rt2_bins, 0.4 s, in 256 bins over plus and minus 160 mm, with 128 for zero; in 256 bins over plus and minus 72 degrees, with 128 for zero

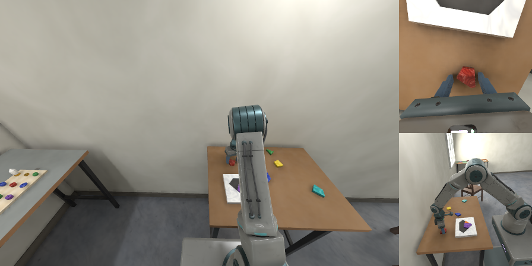R 591 -53 843, 0 -1 -100, -25 97 -1, 59. Base. Camera 10 152 1520, 79 2 -61, 2 -100 0

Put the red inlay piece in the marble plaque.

0 128 128 127 128 128 128 118 128 128 128
